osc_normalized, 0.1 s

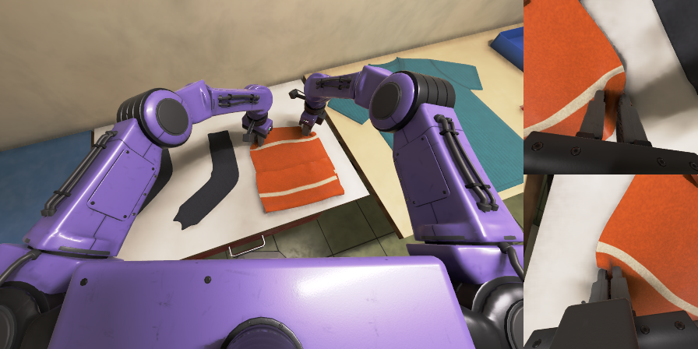R 625 -184 796, 1 0 -100, -85 53 0, 7. L 582 7 795, 0 0 -100, 52 85 0, 20. Base. Camera 110 -1 1461, 44 -1 -90, -2 -100 0

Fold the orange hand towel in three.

[0.000, 0.000, 0.000, 0.000, 0.000, 0.000, 0.82, -0.005, -0.004, 0.000, 0.000, 0.000, 0.000, 0.78, 0.000, 0.000, 0.000]
